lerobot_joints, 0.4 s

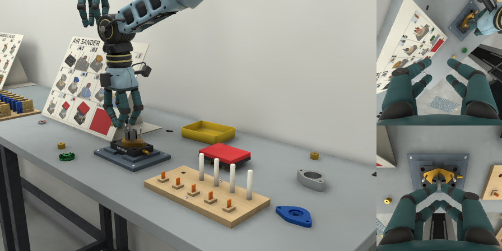R joints 73 13 -115 104 -115 69 8, 314 1 982, 1 -1 -100, 1 -100 1, 4, tips 19 -10 130, 19 10 131, -19 7 130, -19 -4 130. L joints 103 60 -101 129 -85 86 -72, 372 191 1212, 0 0 -100, -76 -65 0, 28, tips 18 22 131, 19 -22 131, -19 -22 131, -19 22 131. Torso joints 932. Base. Camera -238 -785 1258, 67 68 -29, 71 -70 -1
{"right_j1.pos": 72.9, "right_j2.pos": 13.3, "right_j3.pos": -114.6, "right_j4.pos": 103.7, "right_j5.pos": -115.1, "right_j6.pos": 68.6, "right_j7.pos": 8.3, "right_grip.pos": 4, "right_thumb_x.pos": 18.7, "right_thumb_y.pos": -10.2, "right_thumb_z.pos": 130.3, "right_index_x.pos": 18.6, "right_index_y.pos": 9.9, "right_index_z.pos": 130.6, "right_middle_x.pos": -18.6, "right_middle_y.pos": 7.2, "right_middle_z.pos": 130.5, "right_ring_x.pos": -18.6, "right_ring_y.pos": -3.7, "right_ring_z.pos": 130.4, "left_j1.pos": 102.8, "left_j2.pos": 60.4, "left_j3.pos": -100.9, "left_j4.pos": 129.0, "left_j5.pos": -85.3, "left_j6.pos": 86.1, "left_j7.pos": -71.9, "left_grip.pos": 25, "left_thumb_x.pos": 18.5, "left_thumb_y.pos": 22.3, "left_thumb_z.pos": 131.0, "left_index_x.pos": 18.6, "left_index_y.pos": -22.2, "left_index_z.pos": 131.4, "left_middle_x.pos": -18.6, "left_middle_y.pos": -22.5, "left_middle_z.pos": 131.2, "left_ring_x.pos": -18.6, "left_ring_y.pos": 22.4, "left_ring_z.pos": 131.2, "t1.pos": 932.4, "forward.pos": 0.0, "left.pos": 0.0, "turn_left.pos": 0.0}

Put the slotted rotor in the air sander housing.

{"right_j1.pos": 72.3, "right_j2.pos": 13.0, "right_j3.pos": -115.0, "right_j4.pos": 102.9, "right_j5.pos": -115.7, "right_j6.pos": 68.0, "right_j7.pos": 8.3, "right_grip.pos": 0, "right_thumb_x.pos": 18.7, "right_thumb_y.pos": -1.5, "right_thumb_z.pos": 126.4, "right_index_x.pos": 18.6, "right_index_y.pos": -5.0, "right_index_z.pos": 123.7, "right_middle_x.pos": -18.6, "right_middle_y.pos": -6.9, "right_middle_z.pos": 123.6, "right_ring_x.pos": -18.6, "right_ring_y.pos": 10.6, "right_ring_z.pos": 122.5, "left_j1.pos": 102.8, "left_j2.pos": 60.4, "left_j3.pos": -100.9, "left_j4.pos": 129.0, "left_j5.pos": -85.3, "left_j6.pos": 86.1, "left_j7.pos": -72.0, "left_grip.pos": 25, "left_thumb_x.pos": 18.5, "left_thumb_y.pos": 21.7, "left_thumb_z.pos": 130.4, "left_index_x.pos": 18.6, "left_index_y.pos": -21.8, "left_index_z.pos": 130.8, "left_middle_x.pos": -18.6, "left_middle_y.pos": -22.6, "left_middle_z.pos": 131.0, "left_ring_x.pos": -18.6, "left_ring_y.pos": 22.6, "left_ring_z.pos": 131.0, "t1.pos": 932.4, "forward.pos": -0.1, "left.pos": 0.0, "turn_left.pos": 0.0}
